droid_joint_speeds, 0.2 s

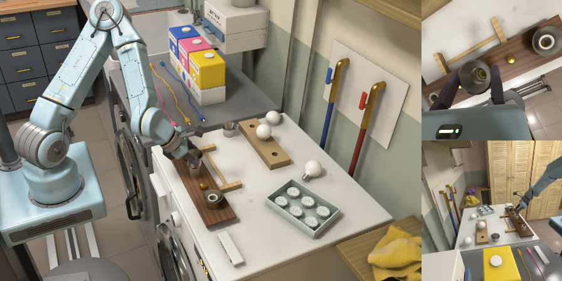R joints -34 46 -76 143 104 60 52, 458 -159 107, 60 -20 -77, -31 -95 0, 57. Torso joints 522. Base. Camera 134 -1005 883, 32 72 -61, 91 -41 0

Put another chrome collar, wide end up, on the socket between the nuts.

[0.10, 0.17, 0.14, 0.03, 0.17, 0.15, -0.17, 0.29, 0.000, 0.000, 0.000, 0.00]
